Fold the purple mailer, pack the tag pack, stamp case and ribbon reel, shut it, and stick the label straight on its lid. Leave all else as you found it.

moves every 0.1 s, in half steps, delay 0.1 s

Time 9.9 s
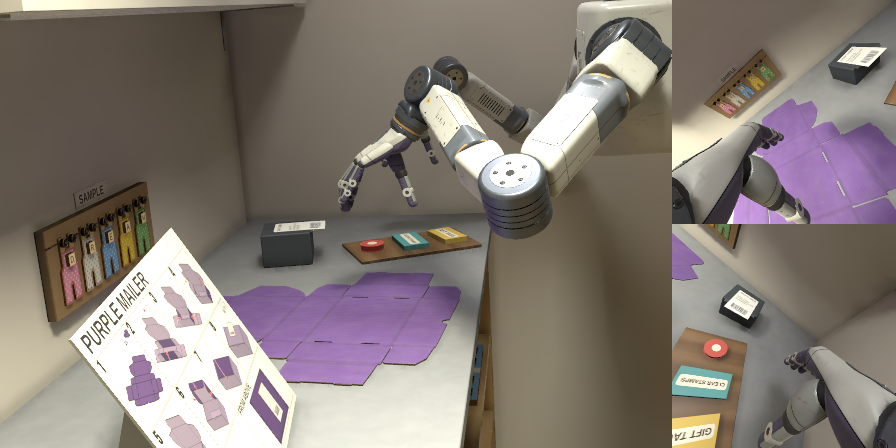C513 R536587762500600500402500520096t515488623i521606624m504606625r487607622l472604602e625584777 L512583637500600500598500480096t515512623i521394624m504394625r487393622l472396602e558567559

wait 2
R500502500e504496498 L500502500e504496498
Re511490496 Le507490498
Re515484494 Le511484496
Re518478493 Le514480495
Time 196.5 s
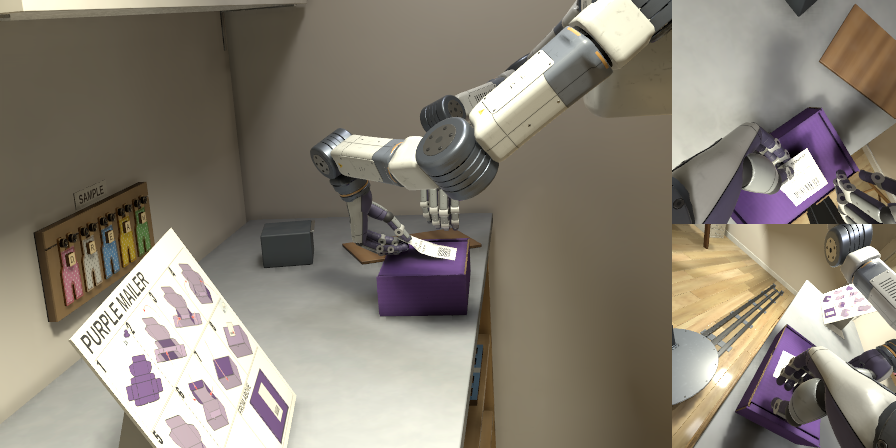C513 R548602667501600500480500402018t515530625i521563625m504563625r488564621l473566609e606543750 L522605652585552507552418475000t515459624i521447625m505450625r488453622l473451609e540555573

R483508440
R484512441
R485518446
R488524459
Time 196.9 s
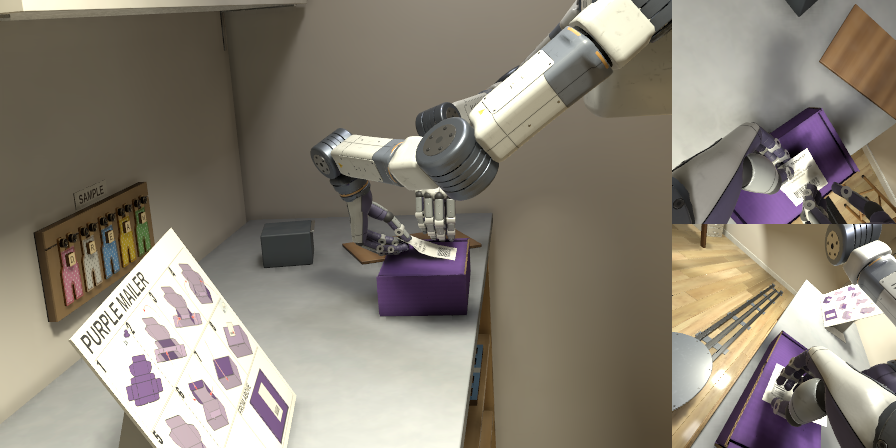C513 R544605655502600500480500402018t515530625i521563625m504563625r488564621l473566609e598549743 L522605652585552507552418475000t515459624i521447625m505450625r488453622l473451609e540555573

R494530475
R498528489
R501520496
R498510499
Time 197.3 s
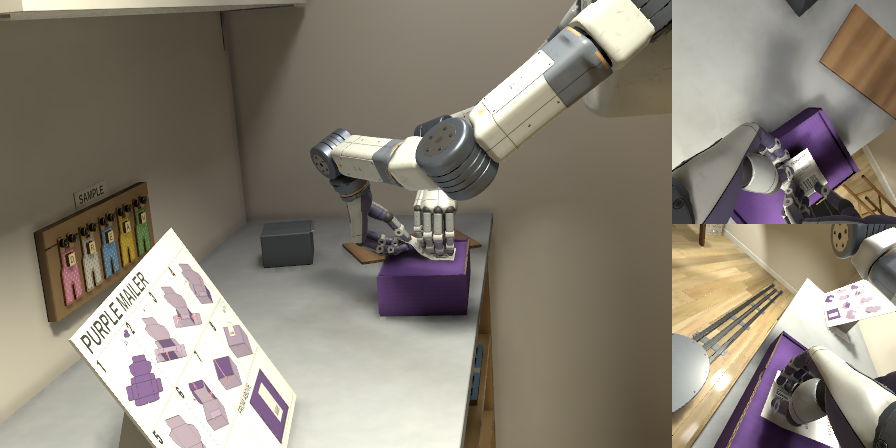C513 R543610650502600500480500402018t515530625i521563625m504563625r488564621l473566609e595554738 L522605652585552507552418475000t515459624i521447625m505450625r488453622l473451609e540555573

R500508500
hold
Rr499501501
hold
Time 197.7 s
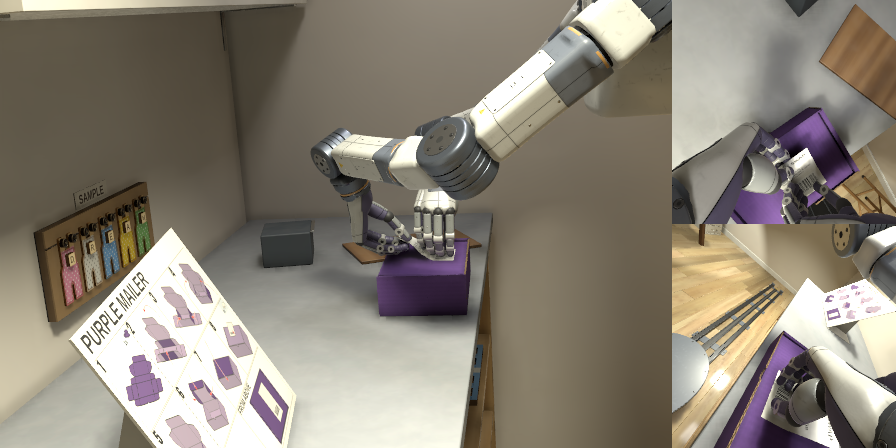C513 R543610650501600500480500402018t515530625i521563625m504563625r488563621l473566609e595554737 L522605652585552507552418475000t515459624i521447625m505450625r488453622l473451609e540555573

Rr499502501
hold
hold
Lt500494498i500503499m500503499
Rr500503501 Lt501500500i500501500m500501500
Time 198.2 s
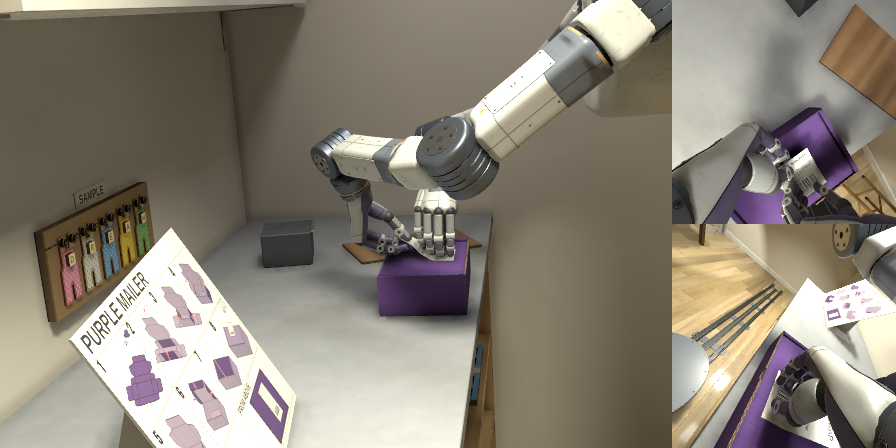C513 R543610650501600500480500402018t515530625i521563625m504563625r487563621l473566609e595554737 L522605652585552507552418475000t515459624i521447625m505450625r488453622l473451609e540555573

Lt500502500i500498500m500498500r500498500l500498500
Lt500504500i500496500m500496500r500495500l500495500
Lt500510500i500489500m500487500r499480502l499489500
Li500487500m500486499r500484501l499486500
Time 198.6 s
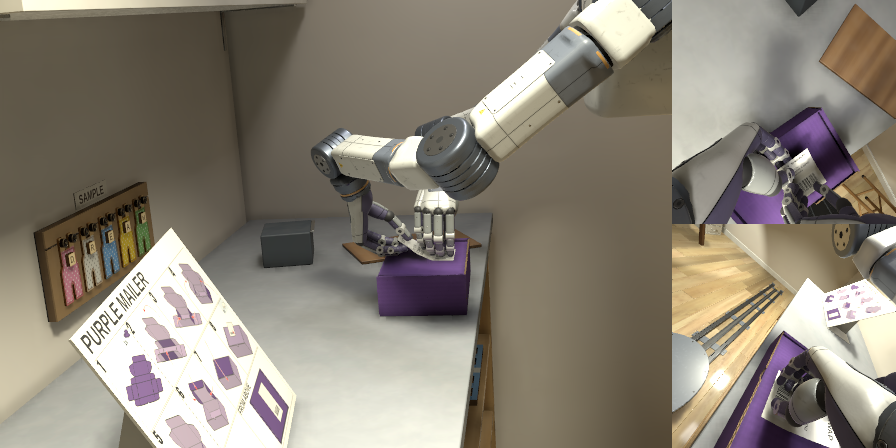C513 R543610650501600500480500402018t515530624i521563625m504563625r487564622l473566609e595554737 L522605652585552507552418475002t515462624i521444625m504446626r488449622l473448609e540555573

Li500488499m500491499r500490499l500490500
Rm500501501r500501500 Ll500493500
Li501496500r500496500
Rt501501500r500499499 Li500503501m499496501r500495501
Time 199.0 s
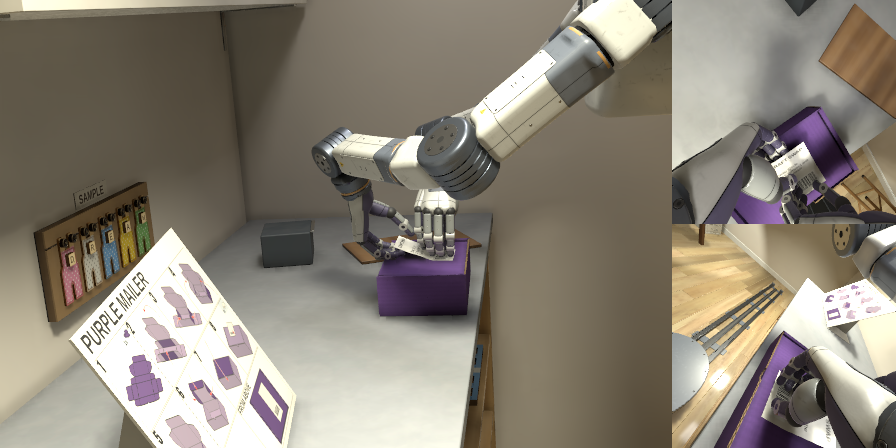C513 R543610650501600500480500402018t514530624i521563625m504563625r487566622l473566609e595554737 L523605652585552507552418475021t515470624i521431624m504438624r488438621l473435609e540555573

Li500505501m499495502
Rr500499500 Lr500495501
Rm501501501r500499500 Lm500495502r500494501
Lm500495502
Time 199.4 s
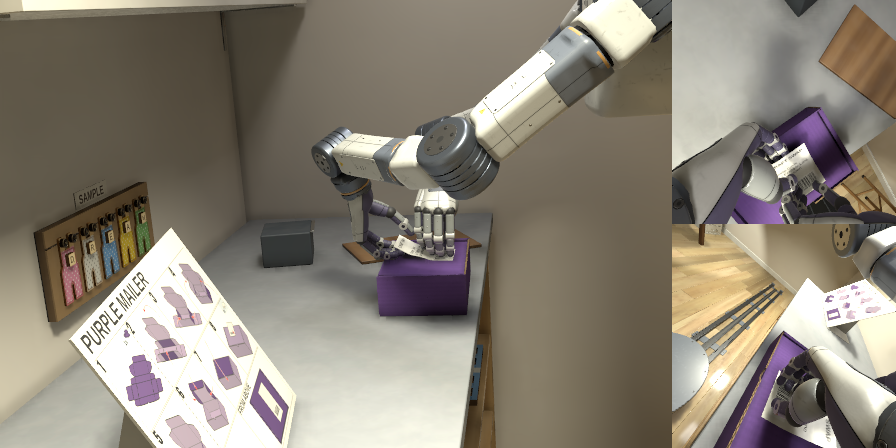C513 R543610650501600500480500402018t515530624i521563625m504563625r487565622l473566609e595554737 L523605652585552507552418475020t515471624i521435625m504437625r488437621l472434609e539555573

Rt502501499 Li500501500m500494502
Li500501500r499494502
Rm500502501
Rt499500500 L492500501r499494502
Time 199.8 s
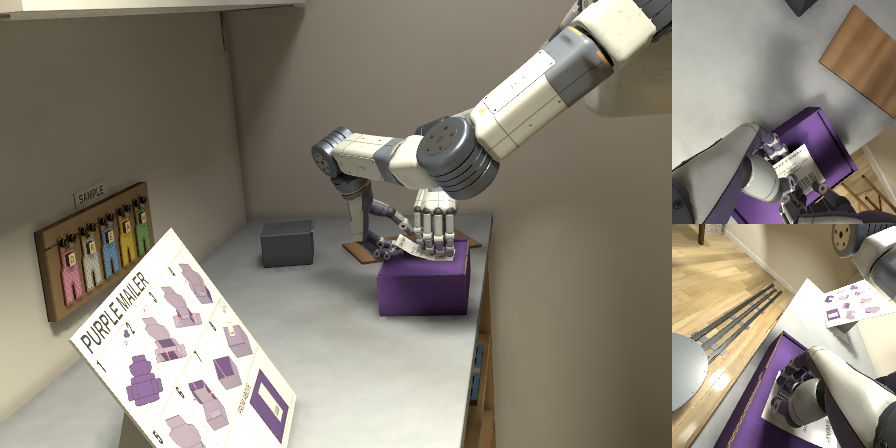C513 R543610649501600500480500402017t516531624i521563625m505562625r487564621l473566609e595554737 L523605652585552507552418476019t515471624i521436626m504436625r488436621l472434609e539555573

R500506503m499503501 L486494502r499494501
Rt499499501 L480494503
Rt500501500m500501501 L478496503
Rt500505499i500497499m500499500 L479498504m500502499
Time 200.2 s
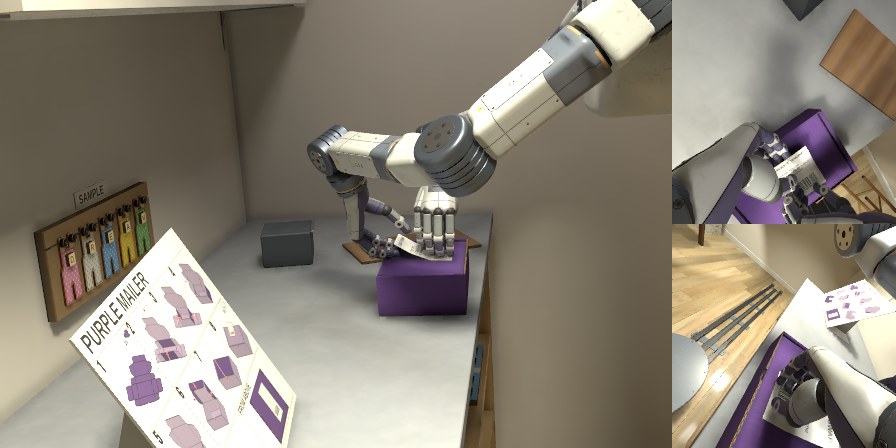C513 R543610650501600500480500402016t515531624i521563625m504562625r487564621l473566609e595554737 L520604653585552507552418476022t515471624i521436626m504432627r487432622l472434609e539554574

Rt501508498i500495499m500498500 L479498504m500504499r500499500
Ri500497499 L479498504r500503500
Rt499495501i500503501m500502501 L476500505499500502500r501504499
Rt499492502 L461502508496498509500
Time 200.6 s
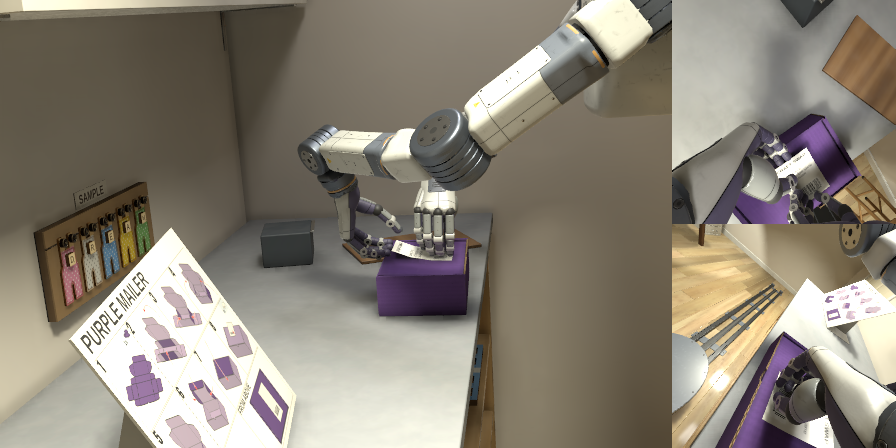C513 R543610649501600500480500402007t516538622i521559624m504561624r487564621l473566609e595554737 L516603653585552507552418475020t515471624i521436626m504435626r487432622l472434609e538552577

Rm500503501 L448508513490496517500
Rm500503502 L452526514486496522500r500501500
Rt500496501i500502501m500503502 L468546516485496524500
Rt500495502m500504502 L488560513486496522500
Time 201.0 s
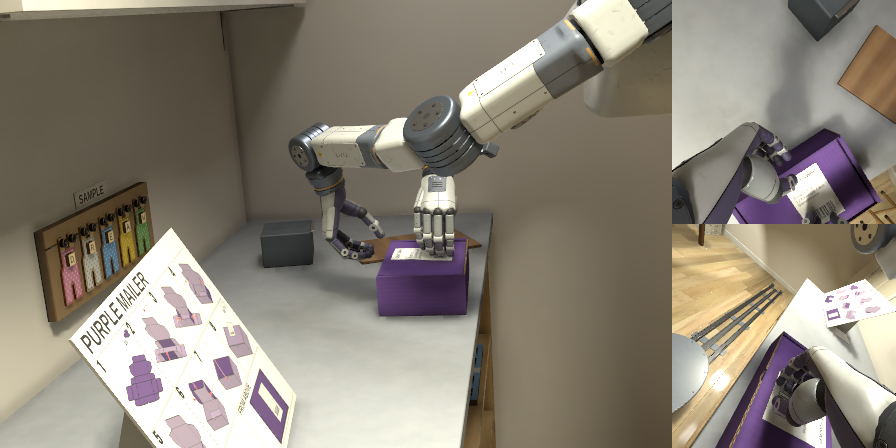C513 R543610650501600500480500402014t515533624i521562625m504562625r487564621l473566609e595554737 L507607655579561505561423482020t515471624i521436626m504436626r488435622l472434609e536547583

L496560512490496520500
L504552505493498512500
Rt499495500 L507540500
Rt499495500m500504501 L510530500
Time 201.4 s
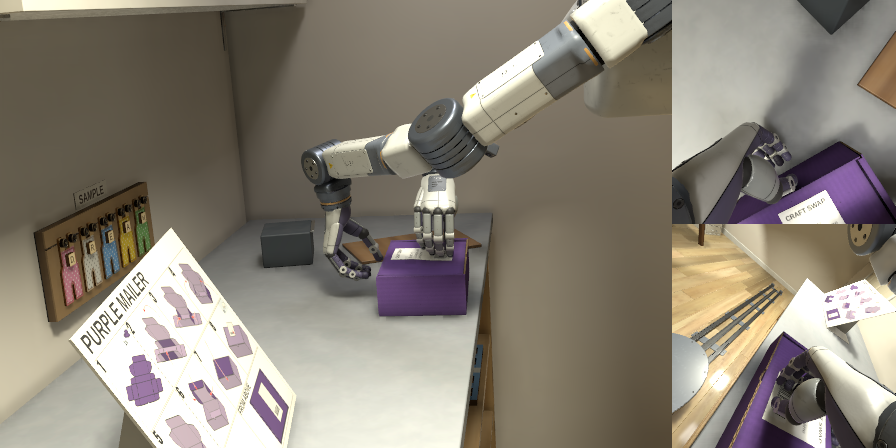C513 R543610649501600500480500402017t515532625i521564626m504563625r487564621l473566609e595554737 L506618657572570502569429488020t515471624i521436626m504436626r488435622l472434609e538549588

L508522499
L504512501
L503506500
Lt499502501
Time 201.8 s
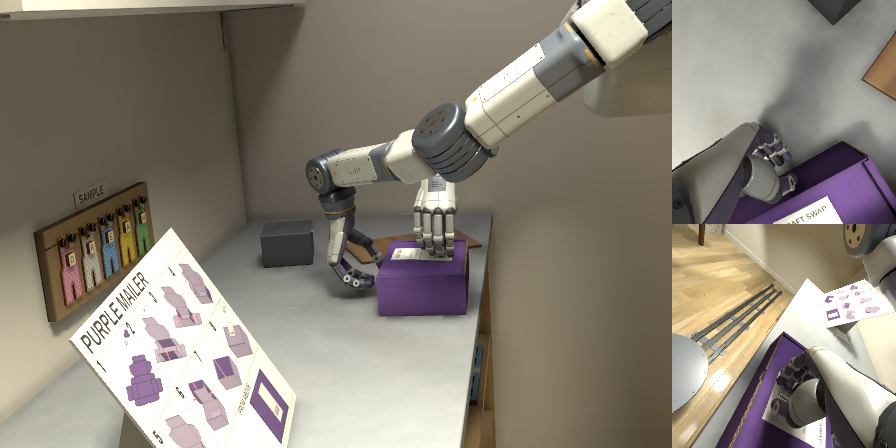C513 R543610649501600500480500402020t515529624i521564626m504564625r487564621l473566609e595554737 L508621657572570502570429488019t516469624i521436626m504436626r488435622l472434609e540551588

Rt500499501m500503502
Ri500500499
R492508504
R478508506 Lt499504501
R463508510t499499500
R456508512t497500500i500500501
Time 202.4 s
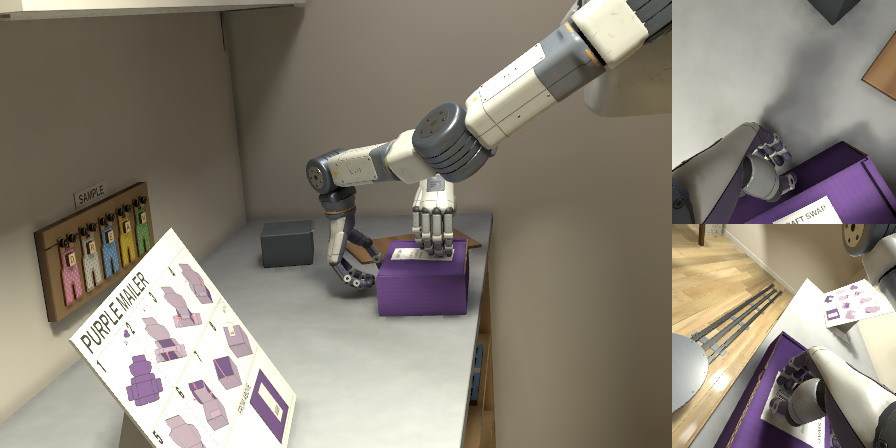C513 R542610650501600500480500402020t517529625i521563625m504564625r487564621l473566609e594554737 L508621657571570502570429488017t516468624i521436626m504436626r488435622l472434609e540551588

R456510512 Lt498506501
R459510512m499503502 Lt498506500
R457512510 Lt498506500
R456512512t497500500
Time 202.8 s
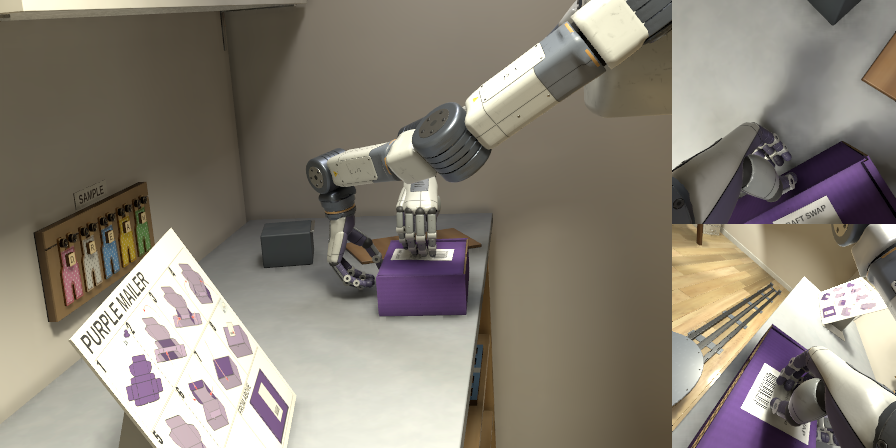C513 R534610651501600499480500402018t516530625i521564626m504563625r487564621l473566609e590553735 L508621657571570502570429488018t516468624i521436626m504436626r488435622l472434609e540551588

R456512512 Lt498507501
R456514512t495499500e477494488
R464514511m499504502 Lt498508502
R478514509t494498500
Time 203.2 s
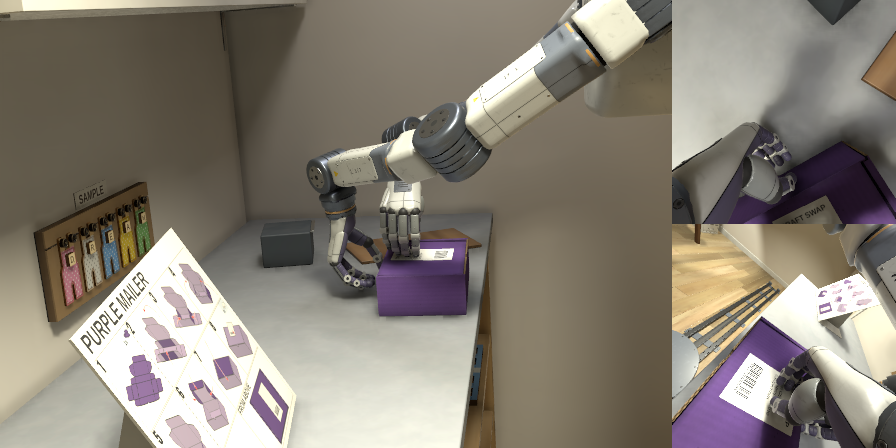C513 R526609652501600499480500402017t517531625i521563626m504563625r487564621l473566609e586553732 L508621657571570502570429488018t515469624i521436626m504436626r488435622l472434609e540551588

R491506506
R496492505t494498500 Lt497509501
R496484505
R499486502t501500500
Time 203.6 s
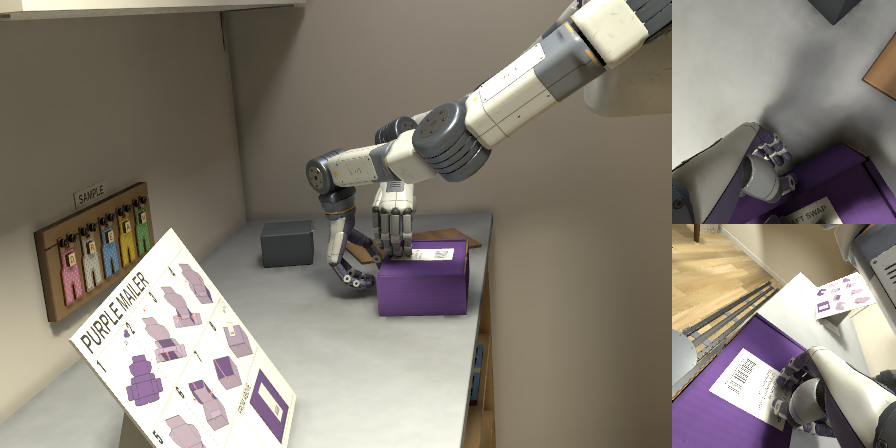C513 R524609653501600500480500402019t512530625i521563626m503565626r487564621l473566609e585552732 L508621657572570502570429488021t515471625i521436626m504436626r488435622l472434609e540551588

Rt503500500m501498499 Lt500499500
Rt504501500 Lt501497500
Rm501497499 Lt501496500
R502494501 L496496495500502503500t501496500
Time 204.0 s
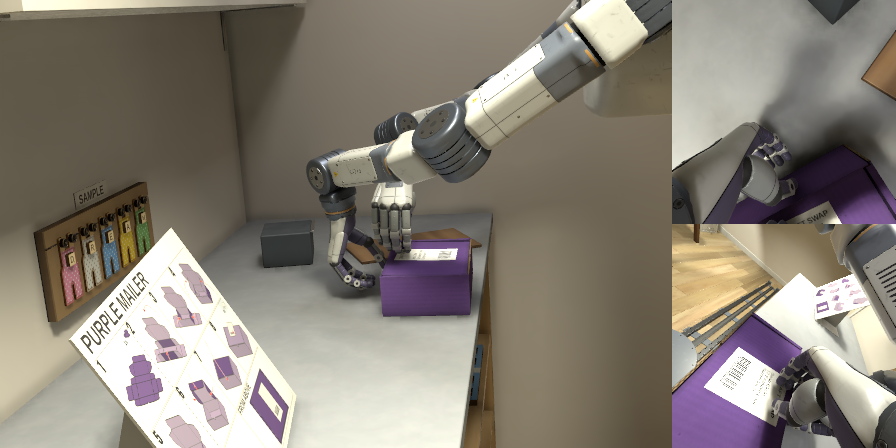C513 R523607653501600500480500402019t514530625i521563626m504565626r487564621l473566609e584551732 L508621657572570502569429488024t513475625i521436626m504436626r488435622l472434609e540551588

R509464512m500499499 L481476468505506514500e483498442
R518434526 L467452438509512524500
R531428548 L468434413512516531500
R546448565 L483430410513516530500t501500500
